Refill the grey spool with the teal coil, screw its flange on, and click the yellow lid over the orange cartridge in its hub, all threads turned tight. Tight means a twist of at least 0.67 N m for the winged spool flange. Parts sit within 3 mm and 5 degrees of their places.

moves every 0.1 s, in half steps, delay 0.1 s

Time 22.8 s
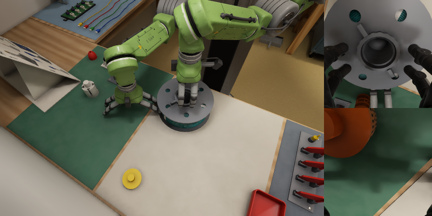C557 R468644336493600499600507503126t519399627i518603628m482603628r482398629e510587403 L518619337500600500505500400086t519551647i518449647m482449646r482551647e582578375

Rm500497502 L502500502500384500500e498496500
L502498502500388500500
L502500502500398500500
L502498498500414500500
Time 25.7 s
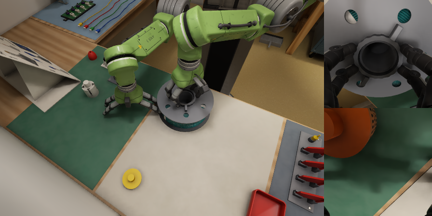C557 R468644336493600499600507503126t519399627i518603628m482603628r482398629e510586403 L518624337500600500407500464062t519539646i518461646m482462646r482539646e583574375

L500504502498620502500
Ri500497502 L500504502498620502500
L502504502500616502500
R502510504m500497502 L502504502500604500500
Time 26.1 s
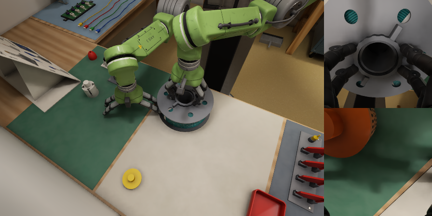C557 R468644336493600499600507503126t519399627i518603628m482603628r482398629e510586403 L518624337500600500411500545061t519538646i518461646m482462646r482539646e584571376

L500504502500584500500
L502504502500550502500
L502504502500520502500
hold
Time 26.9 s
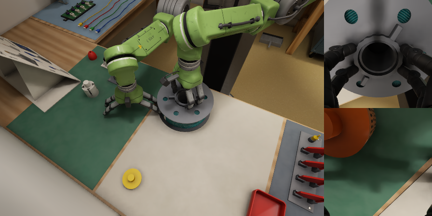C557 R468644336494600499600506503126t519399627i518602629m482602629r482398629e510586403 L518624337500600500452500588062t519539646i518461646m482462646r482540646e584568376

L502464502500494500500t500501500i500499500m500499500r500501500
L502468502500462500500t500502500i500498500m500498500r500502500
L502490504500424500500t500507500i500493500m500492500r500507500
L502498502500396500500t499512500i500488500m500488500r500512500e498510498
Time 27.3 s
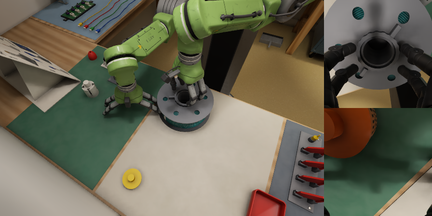C557 R468644336493600499600507503126t519399627i518603628m482603628r482398629e510586403 L518619337500600500438500578065t519540647i518460647m482460647r482541646e584566376

L502500500500384500500r500510500
Ri500497503m500497503 L502500500500378500500r500506500
L502500500500376502500
Ri500496503m500496503 L502498500500376502500
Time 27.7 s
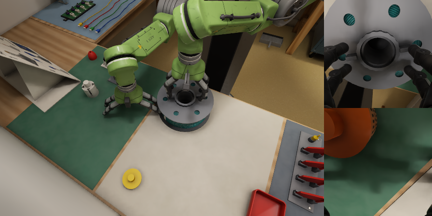C557 R468644336493600499600507503126t519399627i518604627m482604627r482398629e510586403 L518619337500600500400500507087t518551647i518449647m482449647r482551647e583570376

L502500500500376500500
Ri500495504 L502500502502376500500
Rm500496503 L502500502502378500500
L502500500500378500500
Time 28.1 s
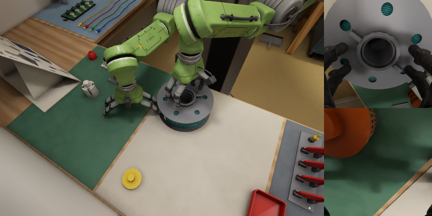C557 R468644336493600499600507503126t519399627i518602628m482602628r482398629e510586403 L518619338500600500431500428087t518552646i518449647m482449647r482551647e583574375

L500500500500376500500
L500500502500376500500
Ri500496503 L502498500500378500500
L502500500500378500500
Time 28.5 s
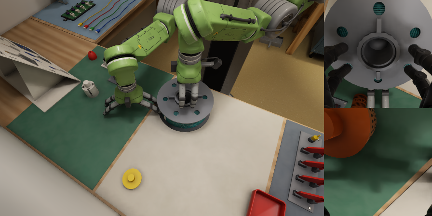C557 R468644336494600499600506503126t519399627i518602628m482602629r482398629e510586403 L518619337500600500511500401087t518552646i518449647m482449647r482551647e582579375

L502500500500376500500
L502500502502376500500
L500498500502380502500
L500500500500390500500
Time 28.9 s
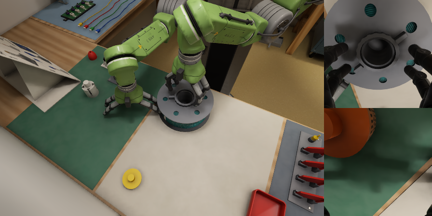C557 R469644336494600499600506503126t519399627i518602629m482602629r482398629e510586403 L518619338500600500583500445087t518552646i518449647m482449647r482551647e580582374

L502500500500408500500
L502500502500444500500
L502500502500478500500
hold
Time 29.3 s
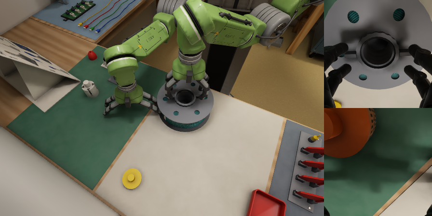C557 R468644336494600499600506503126t519399627i518602629m482602629r482398629e510586403 L518619337500600500600500496087t518552646i518449647m482449647r482551647e580585373

Ri500497502
L502502500t500494500i500503500m500503500r500497500
Rm500498502 L502514500t500489500i500508500m500509500r500491500
L500528500t500486500i500512500m500512500r500488500e504512503
L500528500t500491500i500512500m500512500r500488500e506510501
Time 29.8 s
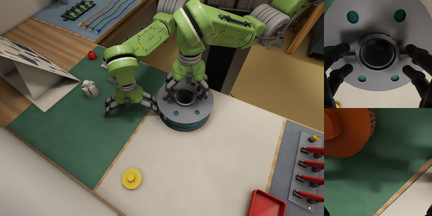C557 R468644336494600499600506503126t519399627i518602629m482602628r482398629e510586403 L518621337500600500600500496075t518544647i518453647m482454647r482546647e580585373

L500518500500506502500i500512500m500511500r500488500e504502503
Ri500498502 L502508500500534500500t500502500i500505500m500499500r500499500
Rm500497502 L502506500500566500500t500496499i500505499m500506499r500494499
L502504502500594500500t500486498i500519497m500519497r500480497
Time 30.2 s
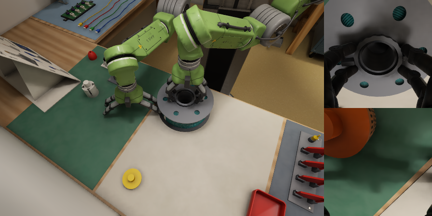C557 R468644336493600500600507503126t519399627i518603628m482603628r482398629e510586403 L518624337500600500598500481064t519541647i518461647m482460647r482540647e581586374

L504502502500610500500t500477495i500531492m500531492r500467492
L504502502500618500500t500475495i500534491m500534491r500464491
Ri500496503 L502502502500620500500
L502502502500620500500r500466491
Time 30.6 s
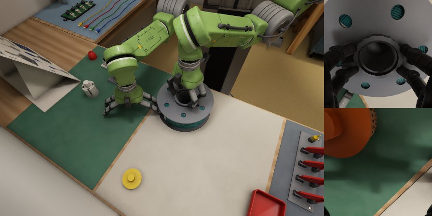C557 R468644336493600499600507503126t519399627i518603628m482603628r482398629e510586403 L518624337500600500558500418060t519538646i518462646m482462646r482538646e582583374

Ri500496503 L502502502500620500500
L502504502500620500500
L502504502498618500500
Rm500497502 L502504502498618500500
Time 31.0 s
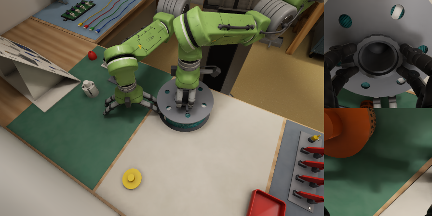C557 R469644336494600499600506503126t519399627i518602629m482602629r482398629e510586403 L518624337500600500477500403060t519538646i518462646m482462646r482538646e582580375

L502504500500618500500
L502504500500618500500
L502504500498618500500
Rm500498502 L502504500498618500500
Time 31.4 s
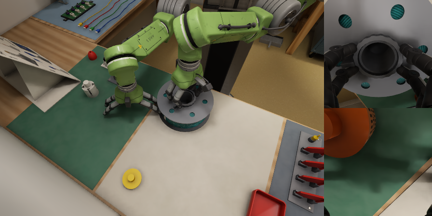C557 R469644336494600499600506503126t519399627i518602629m482602629r482398629e510586403 L518624337500600500413500451060t519538646i518462646m482462646r482538646e583577375

L502504500500618500500
L502504500500614500500
Ri500498502 L502504500500606500500
L502508500500584500500
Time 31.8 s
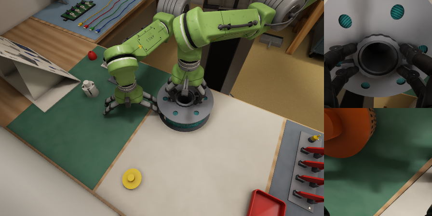C557 R468644336493600500600507503126t519399627i518602629m482603628r482398629e510586403 L518624337500600500404500530060t519538646i518462646m482462646r482538646e583573375

L500510500500564500500
Re507508507 L502512502500552500500e504490502
Ri500496503 L502514502500548500500
L500514502500544500500m501534491r501467491
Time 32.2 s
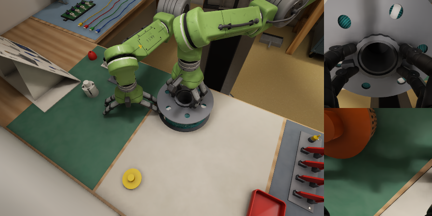C557 R468644336493600499600507503126t519399627i518603628m482603628r482398629e510586403 L518625337500600500426500567060t520537646i518462646m482462646r482538646e584571376

Rm500496503 L500514502500542500500i501535491m501534491r501467491
Ri500496503 L500514502500540500500
L500514502502538500500i501535490m501534491r501467491
L500514504502528500500
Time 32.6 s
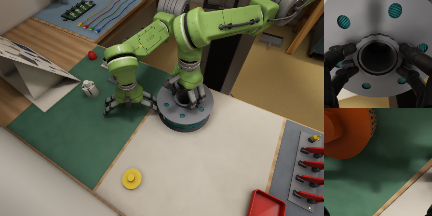C557 R468644336493600499600507504126t519399627i518602628m482601629r482398629e510586403 L518625337499600499443500582060t520537646i518461646m482462646r482537646e584569376

Li501535490m501534491r501468491
Rm500499501 Li501536490m501534491r501468492
Lt497479495i502536490m502534491r502468492
Rt500503503i500495504m500495503r500503502 L501512506t498484497i501528494m501526495r501475495
R502510500t500509508i500490506m500490506r500510506 L502504504502506500500t499494499i500510499m500509499r500491499
R500506500t500512510i500486509m500487509r500513509 L502494502502500500500t500501500i500499500m500499500r500501500
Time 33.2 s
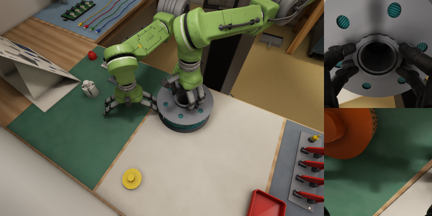C557 R468644336494600499600506505126t519400628i518602629m482601629r482398629e510586403 L518625336499600499448500585060t521537646i518461646m482462646r482537646e584569376

R494492501t500512509m500487508r500513508 L500492502t500501500i500499500m500499500r500501500
R486474502t500513509i500487508m500487508r500511507 L502486502t500502500i500499500m500499500r500502500
R482448502t500511508i500489508m500488508r500510507 L508470497500502500500t500502500i500499500m500498500r500502500
R480424502t500510507i500489507m500490507r500512508 L518456486498496500500t499506500i500496500m500495500r500505500
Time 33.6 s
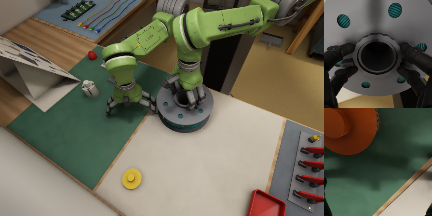C557 R467642336492600500600508504126t519414639i518590636m482590637r482413638e510586403 L518624336500600501447500584065t521539647i518458647m482460646r482539646e584569376

R485412506496504502500t500509505i500488508m500489508r500512507 L544466465500488500500t498506500i500497500
R491416511492506501500t500509502i500487506m500487506r500514504 L568484442500480500500t498504500i500498500m500497500
R494442519486510500500t500508501i500488504m500486504r500514502 L578496430500474500500
R493472527480514498500i500488502m500486502r500511500 L580496428500472500500t499500500e528510481
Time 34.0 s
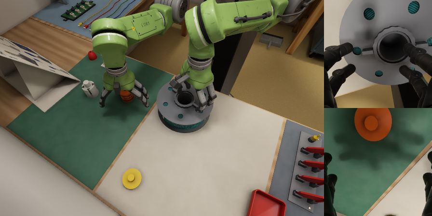C557 R463625337491600497600510501126t519427647i518577645m482578645r482426646e509580403 L525617330500600500440500580073t520544647i518456647m482456646r482543646e588566374

R494490535475516497500i500489501m500489501r500511500e520518548 L580496428500472498500e524510479
R494492537475516497500t500502500i500488500m500488500r500511500 L580496428500474498500
R496490535475516495500t500505500i500489500m500489500r500511500 L578492428500474500500
R496496535475516495500t500510500i500489500m500489500r500511500 L580496428498472500500
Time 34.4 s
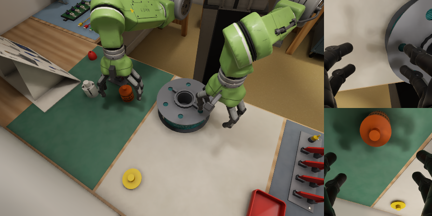C557 R462621342491598482599507489114t519432647i518562647m482562647r482442647e512583412 L541617314499600501426499567073t519544647i518456647m482456646r482544646e593567370

R495496529479514494500t500510500i500489500m500489500r500511500 L578496428498472498500
R499496522483512496500t500510500i500489500m500489500r500511500 L576496430500474498500
R499498512t500509500i500489500m500489500r500512500 L562496444500480498500
R501500506496502498500t500509500i500489500m500488500r500512500 L545498458498484498500
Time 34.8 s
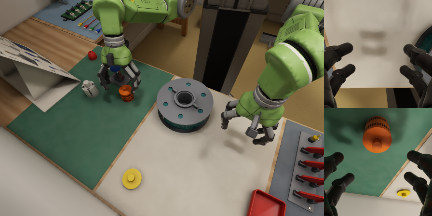C557 R461620348492594468598501478089t519444647i518549647m482548647r482455647e517586419 L557616299499600501414499551073t519544647i518456647m482456646r482544646e597566364

Rt500509500i500489500m500488500r500510500 L526500479
R500500504500500500500t500509500i500490500m500495500r500505500
R500498502t500510500i500495500m500495500r500503500 L502498504500500500500
Rt500510500i500496500m500496500
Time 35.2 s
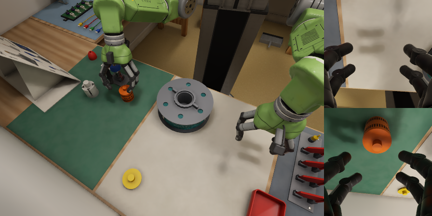C557 R461620348492594467597500477065t519455647i518536647m482536647r482466647e518587420 L563616293500600500411500545073t519544647i518456647m482456646r482544646e598566361

Rt500503500m500498500r500502500
Rt500507498i500486497m500487497r500513497
Rt500503500i500499500m500499500r500501500
Rt500504499i500496499m500495499r500504499 L500500502
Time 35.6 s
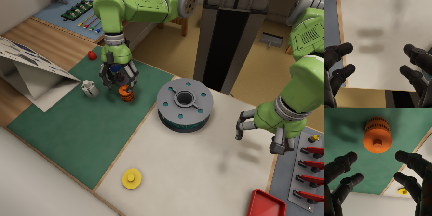C557 R461620348492594467597500477051t519463647i518531647m482531646r482470646e518587420 L563616294500600500411500545073t519544647i518456647m482456646r482544646e598566361

R500500502t500502501i500506501m500505501r500494501 L498500502
hold
hold
hold
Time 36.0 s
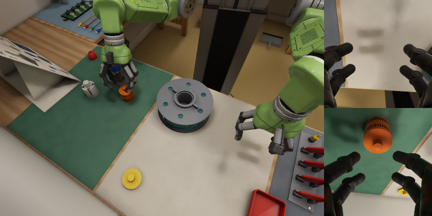C557 R461620348492594467597500477047t519468647i518530646m482530646r482470646e518587420 L563616294500600500411500545073t519544647i518456647m482456646r482544646e598566361

R502516502t500506500i500494500m500494500r500506500
R504532503t500511500i500488500m500488500r500512500
R502532504t500513500i500488500m500488500r500512500
R502518502t500513500i500488500m500488500r500512500
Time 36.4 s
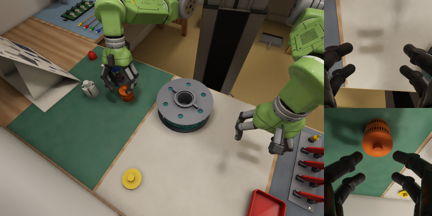C557 R461623348492594467597500477038t519473647i518527647m482527647r482473647e518588420 L563616294500600500411500545073t519544647i518456647m482456646r482544646e598566361

Rt500503500i500498500m500498500r500502500
R502502502t500509497i500488496m500488496r500512496
Rt500503500i500498500m500498500r500502500
Rt500504500i500496500m500496500r500504500
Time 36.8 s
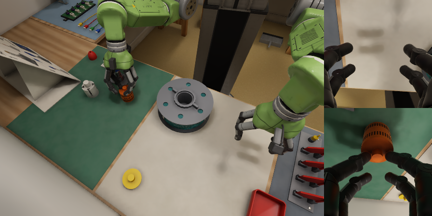C557 R461626348492594467597500477018t519484647i518517646m482517646r482483646e519589421 L563616294500600500411500545073t519544647i518456647m482456646r482544646e598566361

Rt500499500i500501500m500501501r500499501
Rt500510495i500485493m500486494r500514494
Rt500519490i500472485m500474486r500526486
R500482500t500522489i500470484m500473485r500527485
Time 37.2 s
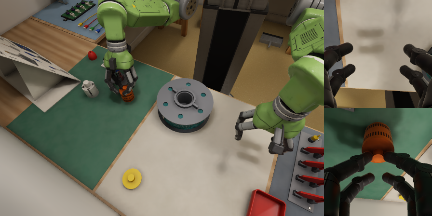C557 R461626348492594467597500477012t519486646i518515645m482512645r482488645e519589421 L563616294500600500411500545073t519544647i518456647m482456646r482544646e598566361

R500460500m500479488
R500430502m500480489r500520489
R506412501t500520490i500472486m500481490r500519490
R526406495i500473486m500482490r500518490
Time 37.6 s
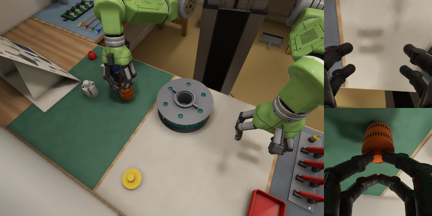C557 R461619348492594467597500477009t519488645i518513645m482505642r482495642e518587420 L563616294500600500411500545073t519544647i518456647m482456646r482544646e598566361

R551420488t500519491i500474487m500482491
R580450478t500518491m500483491r500517491
R602480474t500517492i500475488m500484492r500516492
R502498502500500500500i500476489m500485492r500515492
